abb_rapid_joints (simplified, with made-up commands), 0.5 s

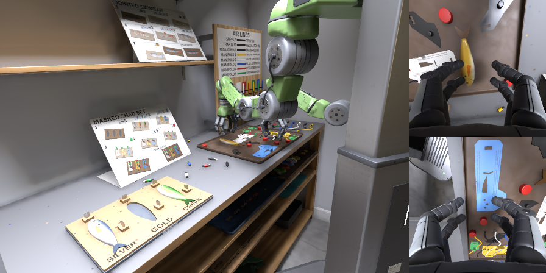R joints -31 -7 64 61 105 164 101, 447 22 90, 0 0 -100, 81 58 0, 50, tips 18 -33 146, 18 33 146, -18 33 146, -18 -33 147. L joints 2 22 44 45 57 -144 -13, 610 219 89, 0 0 -100, -37 93 0, 50, tips 18 33 147, 18 -33 147, -18 -33 147, -18 34 147. Torso joints 671. Base. Camera -537 632 439, 93 -23 -29, -26 -96 -6
T_ROB_R: MoveAbsJ [-30.9,-7.4,64.3,61.5,105.3,164.4,100.6], v10, fine, tool0;
T_ROB_R: g_MoveTo 50.2;
T_ROB_R: Set_thumb [18.5,-33.0,146.4];
T_ROB_R: Set_index [18.4,33.2,146.2];
T_ROB_R: Set_middle [-18.4,33.5,146.2];
T_ROB_R: Set_ring [-18.4,-33.2,146.5];
T_ROB_L: MoveAbsJ [2.3,21.7,44.4,45.0,57.4,-144.3,-13.3], v10, fine, tool0;
T_ROB_L: g_MoveTo 50.1;
T_ROB_L: Set_thumb [18.5,32.6,146.8];
T_ROB_L: Set_index [18.4,-33.5,146.9];
T_ROB_L: Set_middle [-18.4,-33.2,146.8];
T_ROB_L: Set_ring [-18.4,33.6,146.5];
Set_torso [671.2];
Set_base [0.0,0.0,0.0];

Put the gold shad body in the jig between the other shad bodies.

T_ROB_R: MoveAbsJ [-32.2,-7.4,56.1,65.6,117.2,151.2,113.8], v100, fine, tool0;
T_ROB_R: g_MoveTo 29.9;
T_ROB_R: Set_thumb [18.5,-25.3,146.5];
T_ROB_R: Set_index [18.4,25.9,146.3];
T_ROB_R: Set_middle [-18.4,26.2,146.2];
T_ROB_R: Set_ring [-18.4,-24.3,146.6];
T_ROB_L: MoveAbsJ [0.4,35.1,28.9,36.8,44.7,-125.8,-21.6], v150, fine, tool0;
T_ROB_L: g_MoveTo 62.8;
T_ROB_L: Set_thumb [18.5,39.6,146.8];
T_ROB_L: Set_index [18.4,-39.5,146.9];
T_ROB_L: Set_middle [-18.4,-39.2,146.8];
T_ROB_L: Set_ring [-18.4,39.6,146.5];
Set_torso [669.1];
Set_base [0.0,-0.1,0.0];
